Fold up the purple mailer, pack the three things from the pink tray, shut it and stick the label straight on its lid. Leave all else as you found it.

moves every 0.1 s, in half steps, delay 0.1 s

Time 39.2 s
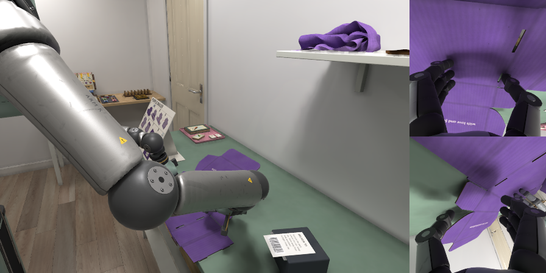C522 R514634424484569571404473505087t500446646i523551647m500551647r477551646e477554327 L469644463529595510449506586090t500556645i523448646m500447647r477447647e365577472

R470526538520498510500
R464516537516498505500
R460512534512498503500 Li500498502
R460508534
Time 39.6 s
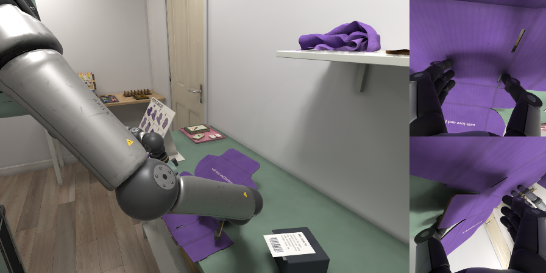C522 R508641434478554581406465497090t500445645i523553647m500552647r477553647e476558336 L469644464529595510449506586090t500555644i523448646m500447647r477447647e365577471

R464502529504498498500 Lt500498501
R458494515502498492500t500503500 Li500497502
R455486501501498487500t500505501
R449486492502500480500t500507502
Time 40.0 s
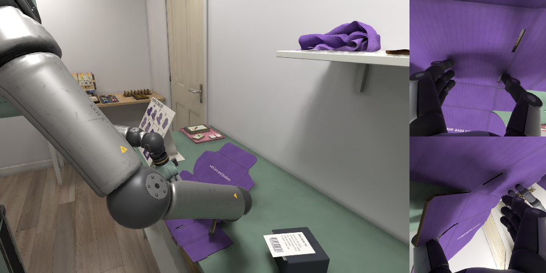C522 R503639437480553583404472495094t500441644i523553647m500552647r477553647e472561335 L470644463528595510449506586091t500556644i523448646m500447647r477447647e365577471

R446490488504502474500t500507502
R449496483503502472500t500507502 Lt500497502
R455498482503500472500t500507502 Li500496501
R461498483504498479500t500507501e458504458
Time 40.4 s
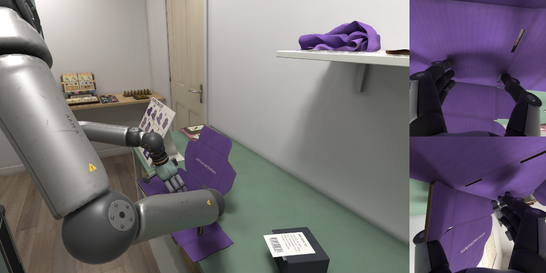C522 R494636434492555583400493496092t500443645i523553647m500552647r477553647e463563320 L469644464529595510449506586090t500555645i523448647m500447647r477447647e365578471

R464498485506496487500t500508501 Lt500497501i500496501
R467496485508494495500t500508501
R473498486506492501500t500509501 Li500496501
R489502498496492502500
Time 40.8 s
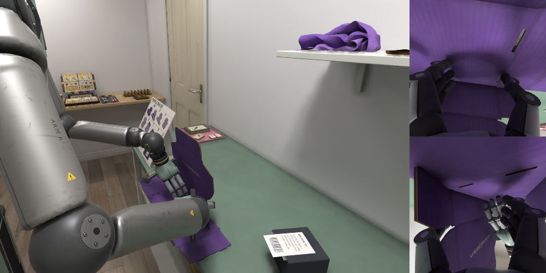C522 R489636430494552585400501493092t500443645i523553647m500552647r477553647e456563313 L469644463529595510450506586090t500555645i523445647m500447647r477447647e365577471

R504506509485492498500t500510501
R511510516481494496500t500510501
R515510514483494494500e517502526 Li500500501
R508506507
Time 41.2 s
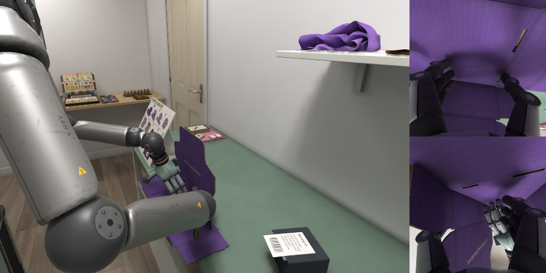C522 R491638431492559580401502488086t500448645i523553647m500552647r477553647e460562315 L469644464529595510450506586089t500554645i523444647m500447647r477447647e365577471

R501502503496498500500t500503500 Li500501501
Li500502501
Rt500501500 Li500502500
R496502502499504497500 Lt500498500i500503500
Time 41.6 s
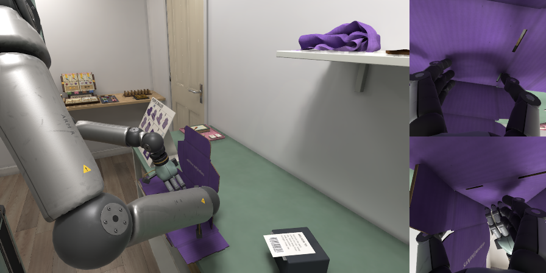C522 R492638432491561578401503487085t500449645i523553647m500552647r477553647e461562318 L469644464529595510450506586089t500555645i523444647m500447647r477447647e365577471

R492508505505520489500t500500499
R487510506510534483500t500499500 Li500503501
R488512504508528484500 Lt500497501i500504502
R494512506505518484500 L495516504
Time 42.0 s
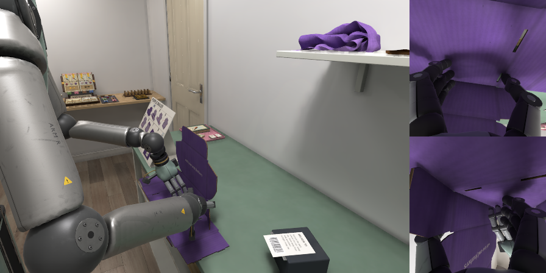C522 R491640433509558581401511502088t500447645i523553646m500552647r477553647e453565315 L470644463528595511450505586090t500555644i523445646m500447647r477447647e365577471

R499516506503510488500t500501500 L496482502498502499500i500505502
R497522505502506489500t500501500 L496444500497504501500t500497501
R498522503i500498502 L493414503t500500501i500502500
Ri500496503 L482414506497492498500t500502500i500499499
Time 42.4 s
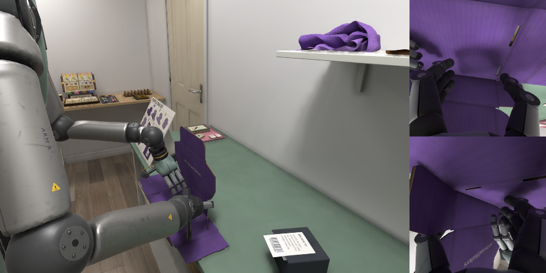C522 R491639433515555582402516508089t500446645i523555644m500552647r477553647e448567313 L469636463528595509451507587087t500553645i523449648m500447647r477447647e364578469

Ri500496504 L463432511495478497500
Ri500496504 L444448515493462496500
R498522503t500501500i500496504 L426468518491448492500i500499500
Ri500496504 L410486521487438490500
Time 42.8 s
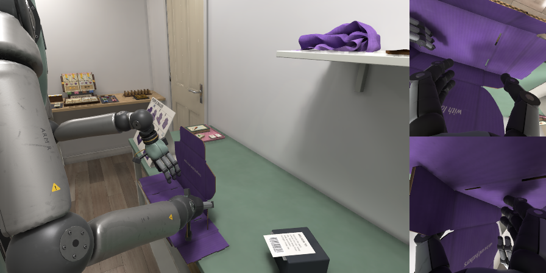C522 R491639433514555582401515507089t500446645i523555645m500552647r477553647e448567314 L460622465530595511435512575089t500554645i523448647m500447647r477447647e356579459

Ri500495504 L404496519485432491500
Rt500501500 L405502517483432490500
L407510514483432490500
L408520510483434490500
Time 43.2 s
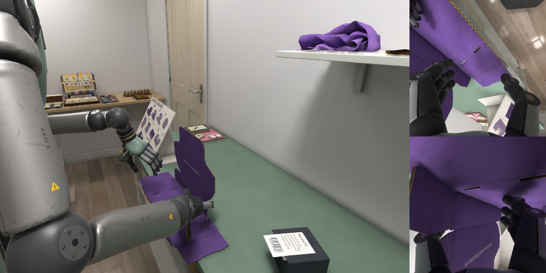C522 R491639433514555582401514507090t500445645i523553647m500552647r477553647e448567313 L438621469531594515408525531089t500555645i523447647m500447647r477447647e334575464

L409528503480434490500
Ri500496502 L409534499478434489500e418450520
L409536496478434489500
L415534498482440491500
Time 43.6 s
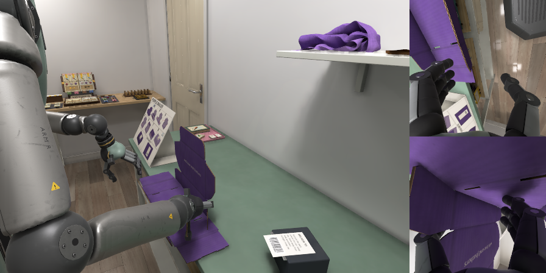C522 R491639433514555582401514507090t500445645i523553647m500552647r477553647e448567314 L418628469531594516408533478089t500555645i523447647m500447647r477447647e314564471

L451520500490464494500
hold
Rt500502501
L504502505
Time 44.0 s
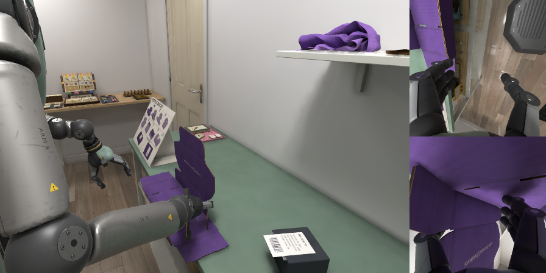C522 R490639433514555582401515508090t500445645i523553647m500552647r477553647e448567314 L409631468531594516417535456089t500555645i523447647m500447647r477447647e303558467

Ri500497501 L504510505t500498500i500502500m500502500r500502500
L514534511501500498500t500494500i500505500m500505500r500505500
R500524504 L526552518503500495500t500491500i500508500m500508500r500508500
L538540526t500490500i500510500m500510500r500510500
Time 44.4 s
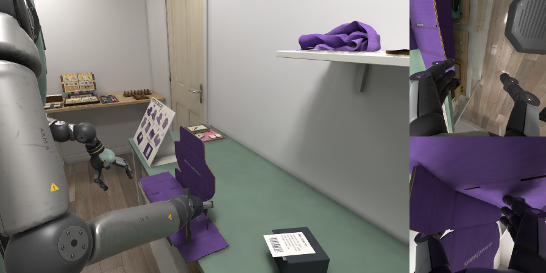C522 R491639433515555582401515508090t500445645i523553646m500552647r477553647e448567314 L411636469532593517418536456083t500552645i523450647m500450647r477450647e305559466

Ri500496502 L550514530t500492500i500511500m500511500r500511500
Rt500503500 L562494528498500503500t500494500i500512500m500512500r500512500
L574482521495500509500t500495500i500511500m500512500r500512500
L579478501493500512500t500494500i500511500m500512500r500512500
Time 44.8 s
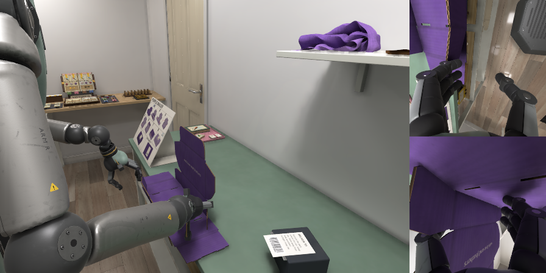C522 R491639433515555582401515508090t500445645i523554646m500552647r477553647e448567314 L420638474532593517418537457064t500544645i523463647m500462647r477462647e313566463

L579480482492500514500t500492500i500510500m500512500r500512500
L565484467491500515500t500490500i500511500m500512500r500512500
L548490459491500515500t500488500i500511500m500511500r500511500
L535496458493500515500t500488499i500511500m500511500r500511500
